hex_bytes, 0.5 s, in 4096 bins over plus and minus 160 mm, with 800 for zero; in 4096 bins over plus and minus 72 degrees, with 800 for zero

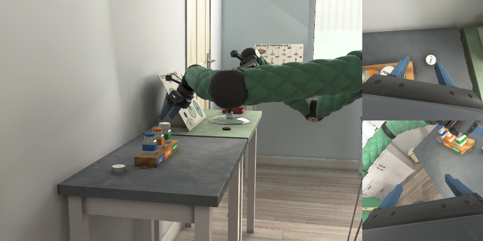R 252 182 1937, -26 49 -83, -79 39 48, 110. L -58 304 1864, -55 80 26, 51 8 85, 66. Camera 1188, 0 17 99, 100 1 0

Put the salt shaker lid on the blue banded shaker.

7FC8037FA8008008000007B499798D89A98A6D6676
